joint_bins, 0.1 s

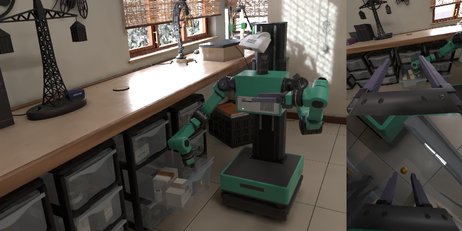R joints 13 36 -12 72 -129 96 -128, 373 -255 71, -24 24 -94, 80 60 -5, 36. L joints 54 21 9 90 109 -102 144, 496 119 593, 1 -100 -7, -100 0 -6, 80. Torso joints 331. Camera 1741 507 968, -79 -52 -32, -52 85 -8

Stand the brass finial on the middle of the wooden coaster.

127 128 128 128 128 128 128 114 128 128 128 128 128 128 128 255 128
